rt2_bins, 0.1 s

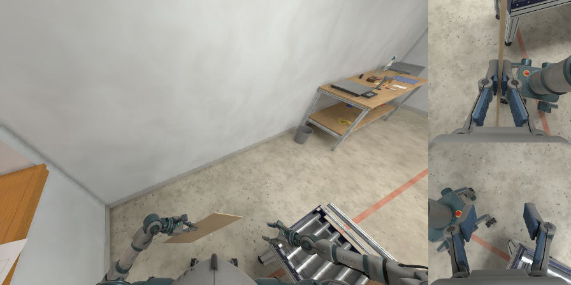R 289 -292 937, 39 58 -72, 82 -57 0, 67. L 285 102 1021, 13 -73 -67, -99 -16 -2, 3. Base. Head 0 44. Camera 65 1 1839, 72 0 -70, 0 -100 0

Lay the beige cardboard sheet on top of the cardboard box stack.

0 128 128 128 128 128 128 77 128 128 128 128 128 128 255 153 129 121 128 128
